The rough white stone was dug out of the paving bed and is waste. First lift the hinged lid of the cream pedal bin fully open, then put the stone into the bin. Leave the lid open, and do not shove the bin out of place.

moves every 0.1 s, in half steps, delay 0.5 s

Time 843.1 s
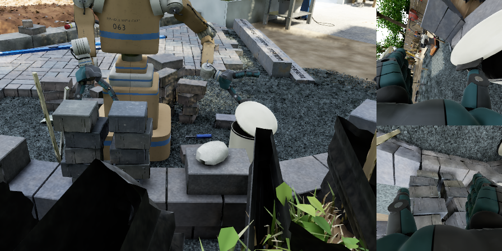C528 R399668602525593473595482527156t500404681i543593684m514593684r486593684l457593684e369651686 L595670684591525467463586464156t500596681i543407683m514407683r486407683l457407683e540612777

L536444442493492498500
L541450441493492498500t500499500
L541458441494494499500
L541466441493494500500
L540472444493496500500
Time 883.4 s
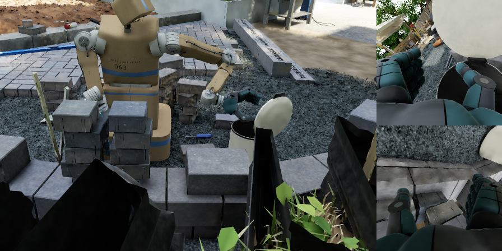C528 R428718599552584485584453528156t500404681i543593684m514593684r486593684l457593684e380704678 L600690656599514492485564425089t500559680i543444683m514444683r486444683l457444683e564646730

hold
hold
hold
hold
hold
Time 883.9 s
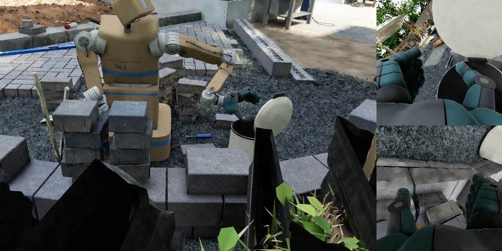C528 R428718599552584485584453528156t500404681i543593684m514593684r486593684l457593684e380704678 L600690656599514492485564425089t500559680i543444683m514444683r486444683l457444683e564646730

hold
hold
hold
hold
hold
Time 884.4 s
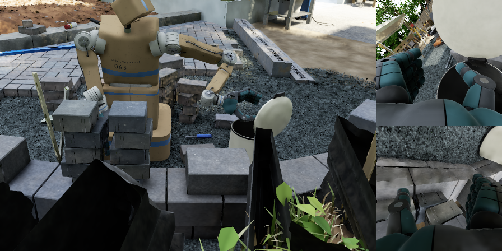C528 R428718599552584485584453528156t500404681i543593684m514593684r486593684l457593684e380704678 L600690656599514492485564425089t500559680i543444683m514444683r486444683l457444683e564646730

done
